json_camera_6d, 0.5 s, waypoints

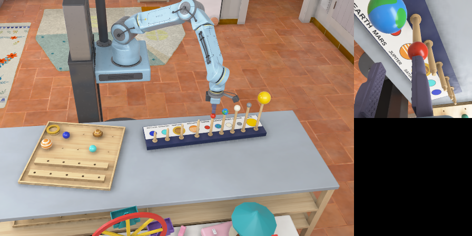R 169 -37 1631, -3 77 64, -5 64 -77, 34. Camera 1199, 5 -76 -65
{"arm": {"position": [0.169, -0.037, 1.631], "rotation": [0.998, 0.054, -0.021, -0.051, 0.641, -0.766], "gripper": 0.034}}

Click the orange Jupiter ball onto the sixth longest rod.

{"arm": {"position": [0.165, -0.045, 1.622], "rotation": [0.989, -0.071, -0.126, -0.051, 0.642, -0.765], "gripper": 0.062}}
